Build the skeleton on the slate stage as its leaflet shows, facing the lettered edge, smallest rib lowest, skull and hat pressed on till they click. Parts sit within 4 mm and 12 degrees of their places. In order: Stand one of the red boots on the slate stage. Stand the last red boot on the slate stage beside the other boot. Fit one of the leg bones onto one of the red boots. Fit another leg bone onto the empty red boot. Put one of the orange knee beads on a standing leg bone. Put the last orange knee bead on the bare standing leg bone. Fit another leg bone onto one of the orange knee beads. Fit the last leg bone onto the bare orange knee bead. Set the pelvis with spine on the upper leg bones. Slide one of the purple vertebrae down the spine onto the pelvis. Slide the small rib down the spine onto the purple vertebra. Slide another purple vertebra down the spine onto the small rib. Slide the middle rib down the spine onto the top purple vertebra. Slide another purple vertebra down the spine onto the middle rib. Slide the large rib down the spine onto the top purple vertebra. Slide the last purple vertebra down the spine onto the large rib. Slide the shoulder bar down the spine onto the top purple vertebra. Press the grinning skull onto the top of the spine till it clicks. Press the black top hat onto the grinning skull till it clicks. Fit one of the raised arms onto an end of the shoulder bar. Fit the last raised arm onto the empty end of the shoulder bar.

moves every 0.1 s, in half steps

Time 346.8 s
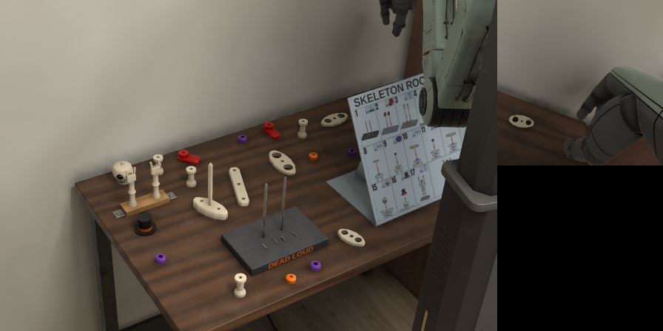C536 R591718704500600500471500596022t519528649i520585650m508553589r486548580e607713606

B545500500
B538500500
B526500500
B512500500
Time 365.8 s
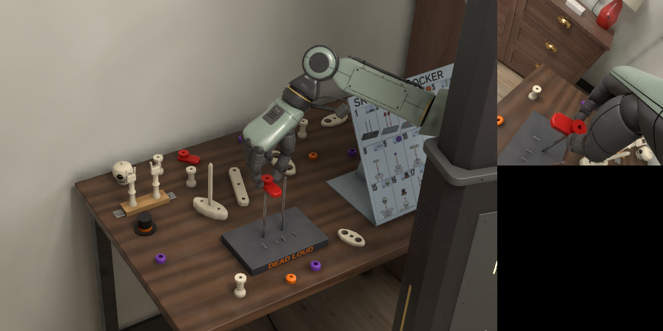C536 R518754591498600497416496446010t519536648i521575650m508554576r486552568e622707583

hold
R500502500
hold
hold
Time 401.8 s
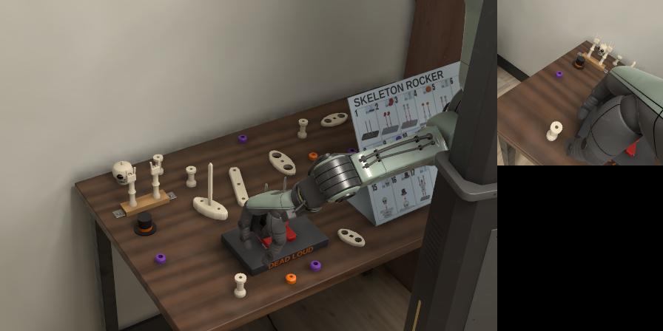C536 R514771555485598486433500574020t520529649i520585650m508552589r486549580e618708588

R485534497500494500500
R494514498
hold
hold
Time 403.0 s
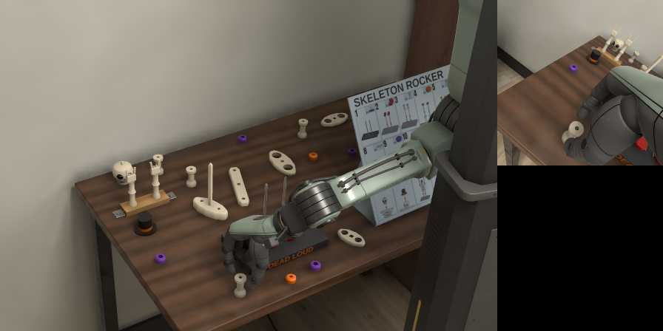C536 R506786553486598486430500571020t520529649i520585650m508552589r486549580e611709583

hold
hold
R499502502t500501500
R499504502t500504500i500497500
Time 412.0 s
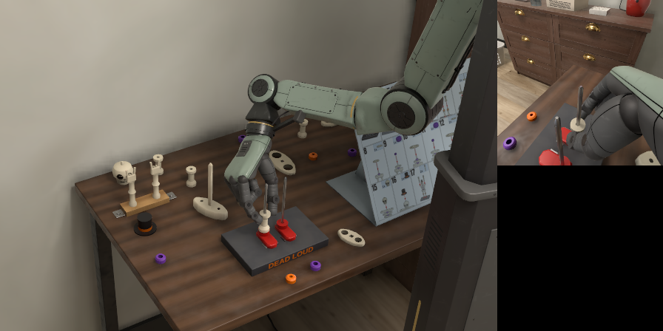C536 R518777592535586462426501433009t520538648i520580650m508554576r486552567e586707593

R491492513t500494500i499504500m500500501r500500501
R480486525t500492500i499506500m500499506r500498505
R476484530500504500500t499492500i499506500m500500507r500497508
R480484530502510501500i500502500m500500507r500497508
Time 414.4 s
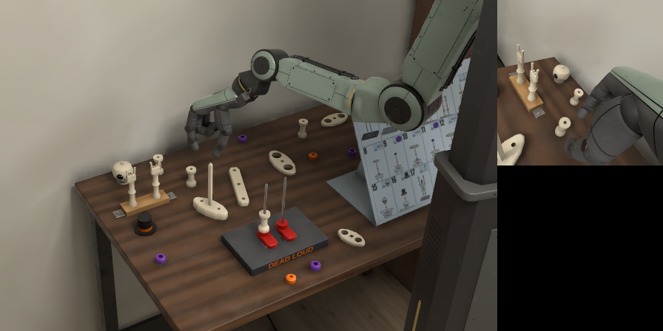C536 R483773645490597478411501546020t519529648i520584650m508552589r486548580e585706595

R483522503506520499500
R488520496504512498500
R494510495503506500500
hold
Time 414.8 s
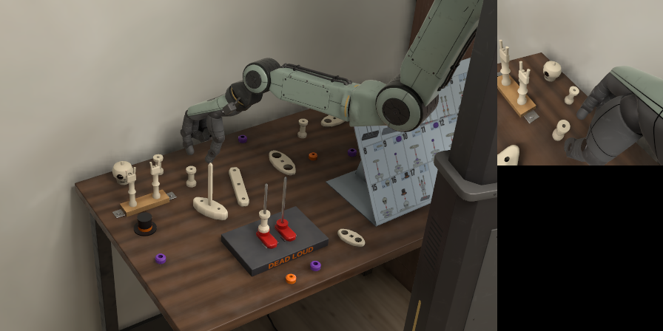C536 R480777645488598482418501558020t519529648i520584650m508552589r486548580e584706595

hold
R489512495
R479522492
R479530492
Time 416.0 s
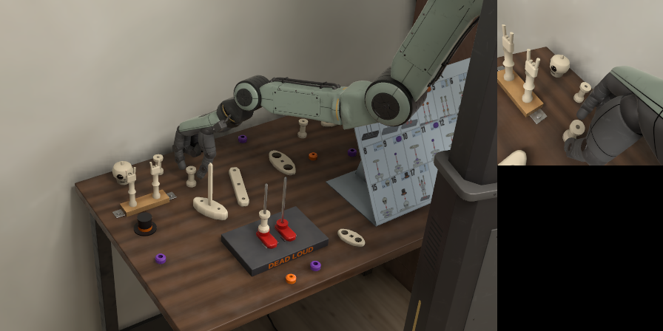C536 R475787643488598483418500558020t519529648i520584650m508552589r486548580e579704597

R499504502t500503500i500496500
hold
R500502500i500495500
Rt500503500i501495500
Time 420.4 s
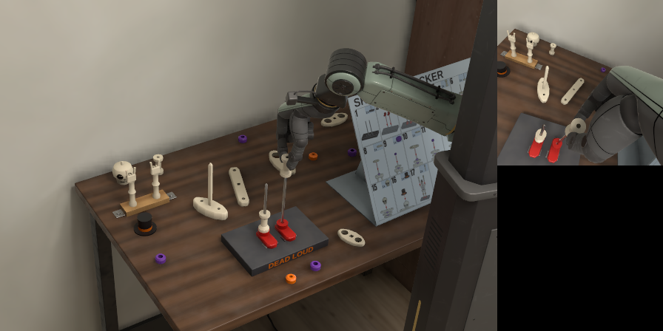C536 R528745598489596475463519591006t520537648i521572649m508554576r486552567e633706577

R498506503488500493500
R499504502492500497500
R500506500497500498500
R502508501
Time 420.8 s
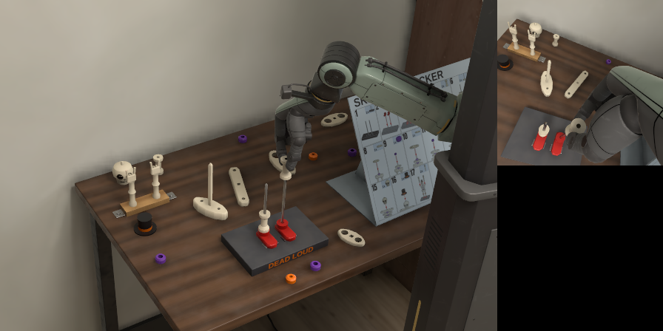C536 R528747598492595468464527589006t520537648i521572649m508554576r486552567e630706576

R500508500
R500508500
R500508500
R500508500
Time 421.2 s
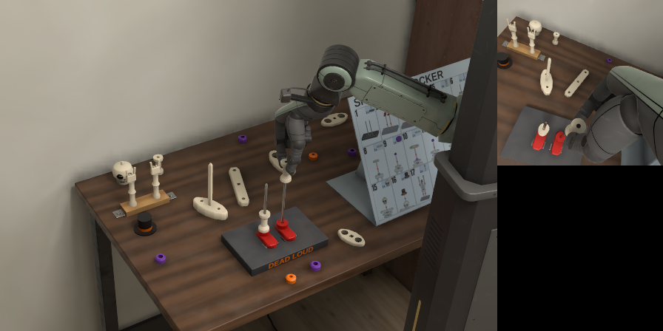C536 R528749598493595469464527589006t520537648i521572649m508554576r486552567e630706576

R500508500
R500508500
hold
hold
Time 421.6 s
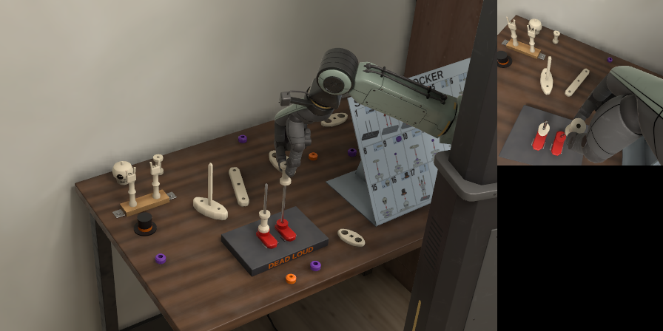C536 R528750598493595469464527589006t520537648i521572649m508554576r486552567e630706576

hold
R502518501
R502540501
R500554500
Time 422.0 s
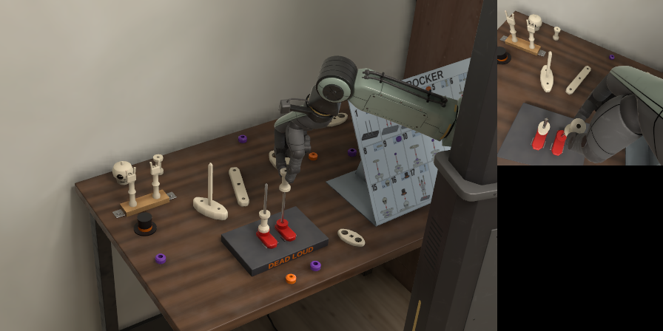C536 R528756598493595468464527589007t520537648i521571649m508554576r486552567e631706576

R500560500
R500564500
R500564500
R502560501
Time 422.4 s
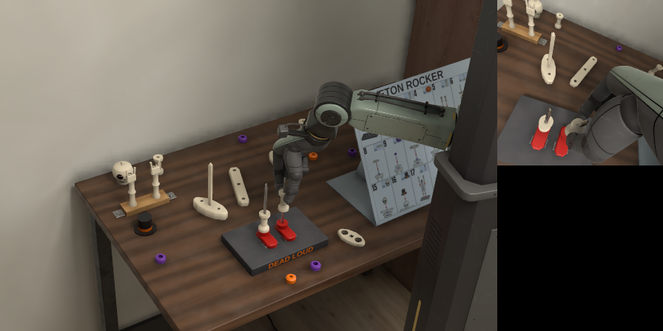C536 R528768598493595468464527589007t520537648i521571649m508554576r486552567e632706576

R502552501
R500540500
R500528500
hold
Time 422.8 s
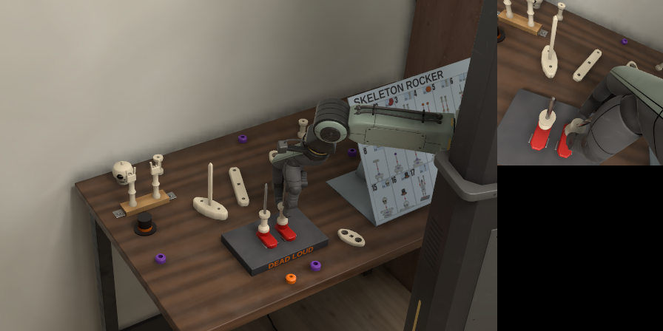C536 R528778598492595469464527589007t520537648i521571649m508554576r486552567e632706576

R500504500
hold
R499502502
Rt500510498i501491498
Rt500503499i500497499
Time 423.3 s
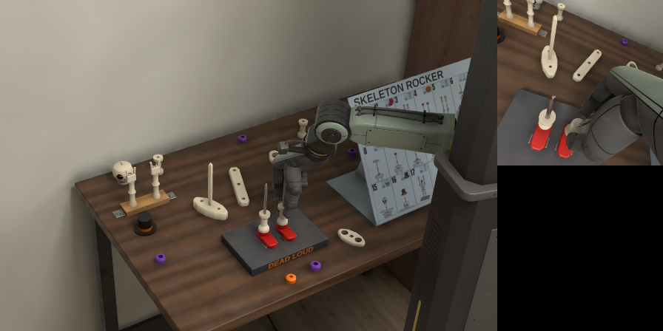C536 R528778598492595469464526589007t520537648i521571649m508554576r486552567e632706576

R499504502t500499500i500501500
hold
Ri500501500
Rt501500500i500501500
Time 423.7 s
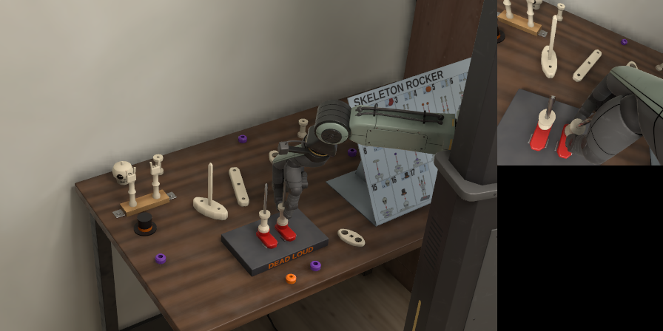C536 R528778598492595469463526589010t520535648i521573650m508554576r486552567e632706576

R500500500t500498500i499503500
R508494503t500493500i499509500m500498503r500498503
R514484508t500491500i499509500m500499505r500497507
R519478509t499494500i499507500m500499509r500497508
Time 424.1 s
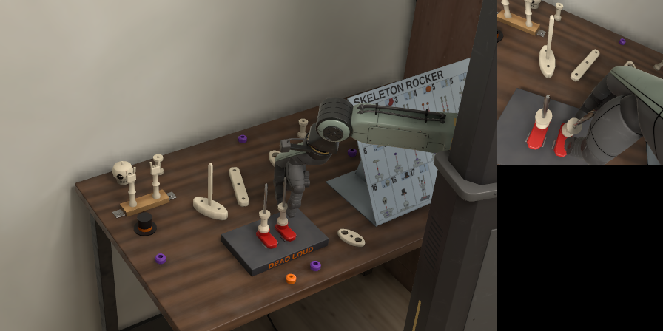C536 R529777599492595469464526589016t520530648i521579650m508553577r486551569e633705575

R521478508t499499501m500501506r500498508
R514486505t500502501m500500503
Rm500500503r500500504
R500500500t500501500
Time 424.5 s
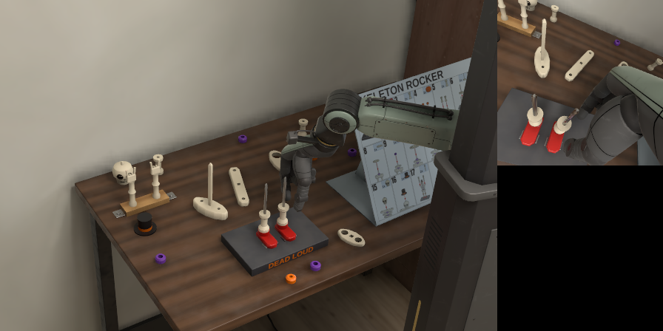C536 R533773600492595469464527589022t520528649i520583650m508553584r486548578e636705573

hold
Ri500501501m499500502
Rt499496501i499506502m499500502
Rt499484502i499519502m500500502
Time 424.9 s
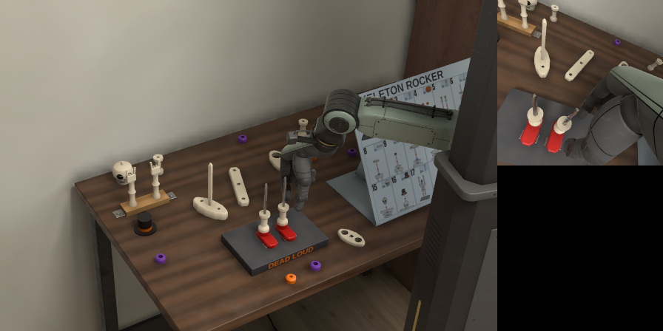C536 R533774600492595469464527589023t520527649i520586651m508553588r486548580e636705573

Rt500471501i500529500m500500502
Rt501467499i501529498
Rt501474496i501522496
Rt500487497
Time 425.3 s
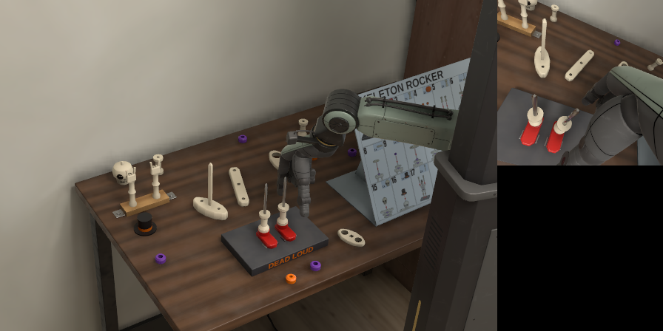C536 R533774600493595469464527589076t520491649i520621650m508552589r486548580e636705573

hold
hold
hold
hold
hold
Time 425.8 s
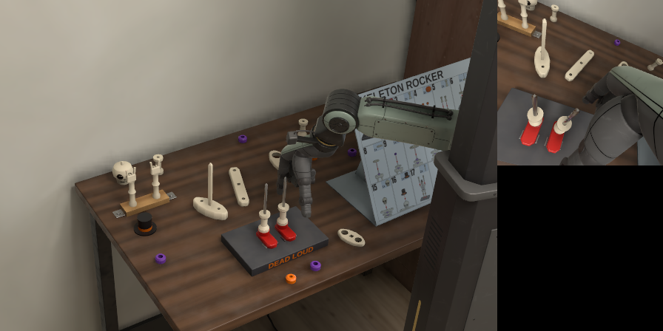C536 R533774600493595469464527589080t519487648i520621650m508552589r486548580e636705573

R502480497501492498500t500505501i499499500
R503456492505484496500t500509501i499496500
R504436488508474496500t500511501i500494500
R506422485511468495500t500510500i500494499
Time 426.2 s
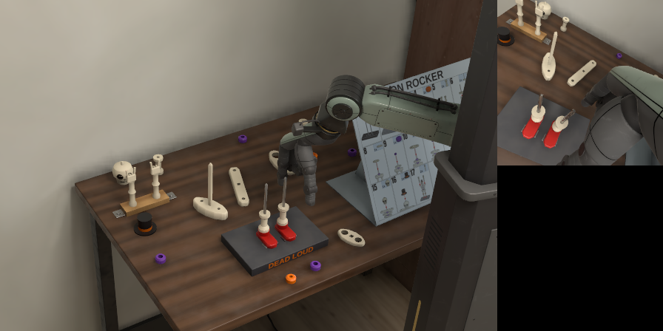C536 R534763598499596473451523584066t520498649i519613651m508553589r486548580e637704574

R509416481511466495500t500510500i500495499
R508418479511464495500t500510500i500494499
R508424476511466495500t500509498i500492500
R508434471510468497500t500510492i500490496
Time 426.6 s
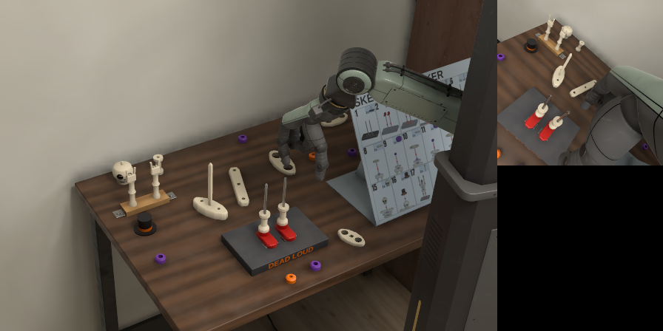C536 R536745594507598483432518571049t520510648i519604650m508553589r486548580e639704576

R510456470508474499500t501511485i500490490
R510478470507480497500t502510482i501490485
R508506469507478497500t502506488i502491485
R505532466508474499500t501506494i502491490
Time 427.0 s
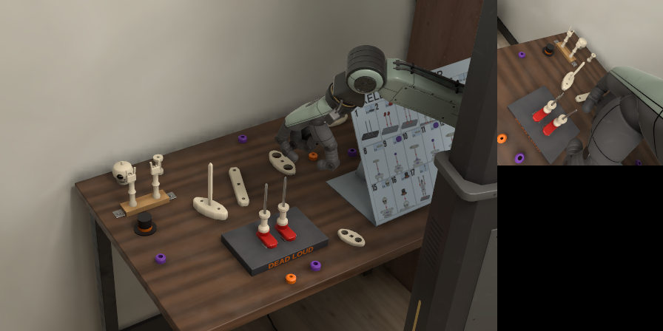C536 R538743587511599491420514559029t522522629i522589633m508553589r486548580e642703581

R504552468511470498500t501506499i501497496
R502562470513468499500t500504500i500497499
R501566471513466499500t500501500i500496500
R498570472512464501500
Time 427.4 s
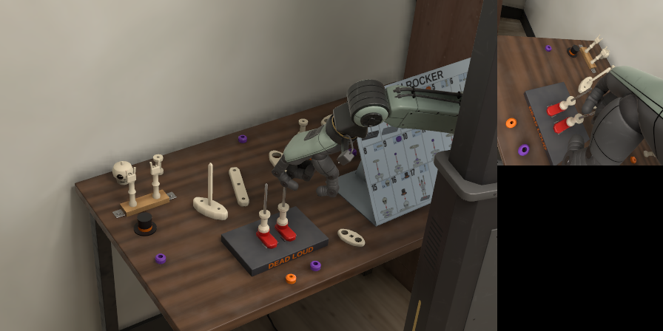C536 R539755582513599503409511541023t522527629i522585630m508553589r486548580e645701587

R497572473512466504500t500502500i500498500
R497574473512466504500t500501499i500499499
R496578472514466505500t501505499i501496499m500500497r500500498
R494582468512466507500t500501500i500500501m500500501r501500500
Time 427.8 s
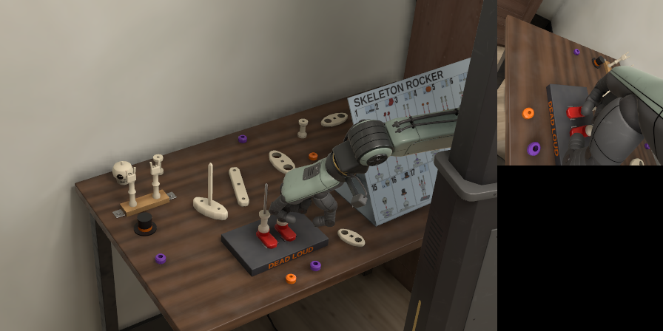C536 R538771577509598517402506517019t522529628i523582630m508553589r486548579e644701593

R492580467510468507500t500502500i500498500m501500500r500500499
R491576469510470507500t500499500i500502500m500500502r500500501
R492562474506478505500
R492544480502486504500i500502500
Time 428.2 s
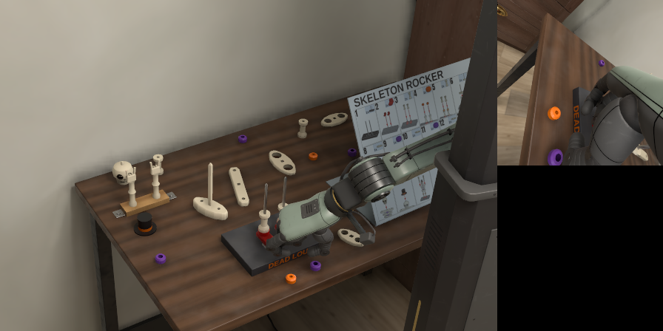C536 R535788570500597526400501494019t522530628i523583630m508552590r487548579e639702596

R495524489
R498508496499498502500
hold
hold
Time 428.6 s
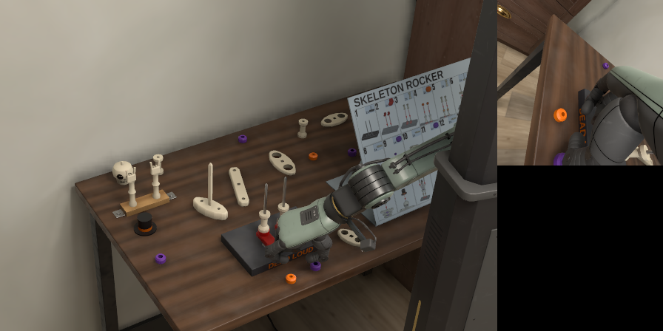C536 R535790569498597526400500492019t522530628i523583630m508552590r487548580e638703596

R494508491
R490520480
R488530479
R491534486
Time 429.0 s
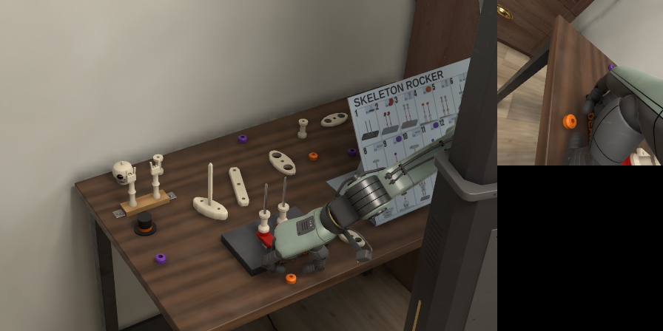C536 R533794566498597526400500492019t522530628i523583630m508552590r487548580e634704595

R494530491
R498524496
R498514499
hold
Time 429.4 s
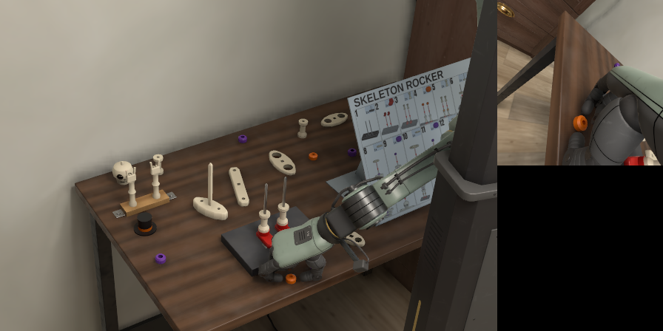C536 R532800565498597526400500492019t522530628i523583630m508552590r487548580e630705594

hold
R500502500t500501501i500499501
R500504500t500504501i500496501
hold
Rt500504500i501495501
Ri501495500
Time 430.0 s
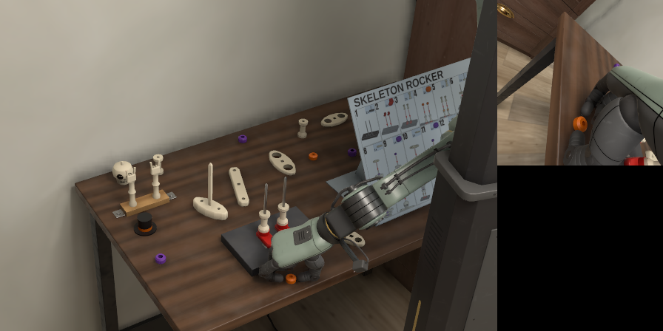C536 R532800564498597525400500492013t523533629i523579630m508552590r487548580e630705594

Ri501495500
Rt499502499i500495500
Rt500503500i500496501
Rt500503500i500496501
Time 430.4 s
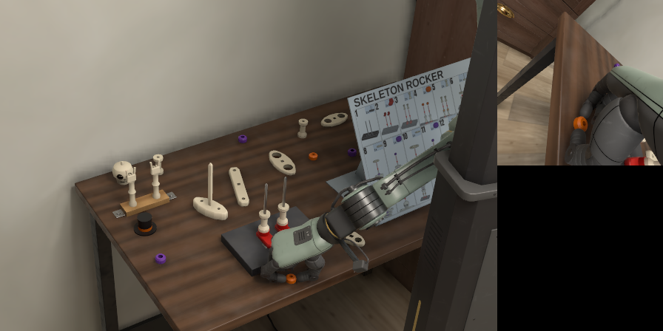C536 R532800564498597525400500492008t522536629i524574630m508552590r487548580e630705594

Rt500500499i500499500m500500499
Rt500502498i500498498m500500497r500500497
Ri501497498m500499496r500500496
R503502500t501504499i501496499m500500496
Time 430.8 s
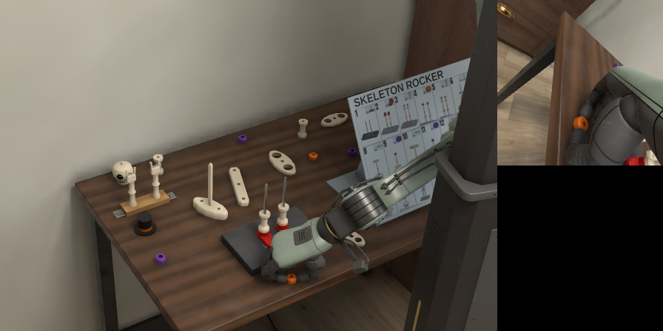C536 R532800564498597525400500492007t522536628i524573629m508552587r487549577e630705594

R503484500m500500496r500500497
R502466501500496500500m500500496r500500497
R496448502500484500500t500502499i500498499m500500496r500500497
R493438503501474498500i500499500m500500496r500501497
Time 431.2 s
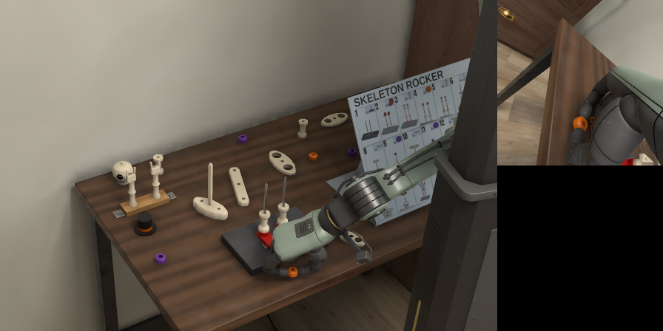C536 R532793565497597525401500487007t523536628i524573630m508552582r487549573e634704595

R492434504501472498500m500501498
R488436503501472498500i500497499m500501500
R484438505501472498500r500501500
R480438508501472498500m500500499r500501499
